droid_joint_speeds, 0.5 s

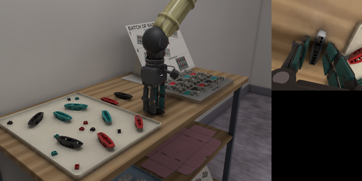R joints 127 35 29 125 -81 -45 75, 591 -201 32, 0 0 -100, 10 99 0, 40. Torso joints 597. Base. Camera 157 535 411, 53 -77 -35, -82 -57 -1

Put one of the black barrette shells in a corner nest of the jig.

[0.00, 0.00, 0.00, 0.00, 0.00, 0.00, 0.00, 1.00, 0.000, 0.000, 0.000, 0.000]
